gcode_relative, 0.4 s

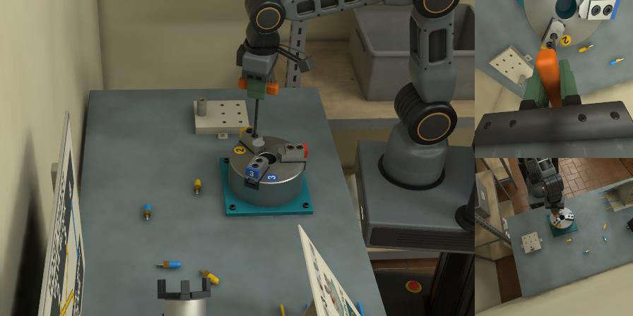R 439 83 236, 0 0 -100, 24 97 0, 17. Base. Camera 469 1470 1162, 0 -78 -63, -100 -4 5

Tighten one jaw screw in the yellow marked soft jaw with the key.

G91 G1 X0.0 Y0.2 Z-1.7 A0.1 B0.0 C-42.9 S0.2
